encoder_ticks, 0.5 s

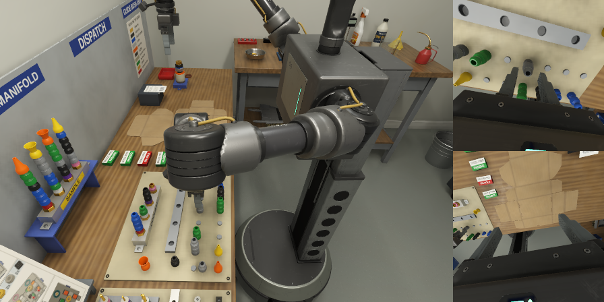R joints 141 20 -136 80 -78 50 136, 556 -288 395, 0 0 -100, 0 -100 0, 110. L joints 101 28 -117 121 -67 -2 -3, 436 201 65, 0 0 -100, -5 -100 0, 39. Torso joints 754. Base. Camera 379 734 726, -4 -76 -65, -100 4 2
3656,2275,503,2962,1162,2618,3594,110,3198,2367,720,3425,1289,2022,2016,39,754,0,0,2048

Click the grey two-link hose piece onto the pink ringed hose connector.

3656,2275,503,2962,1162,2618,3594,110,3121,2359,699,3378,1316,1955,1976,39,754,0,0,2048
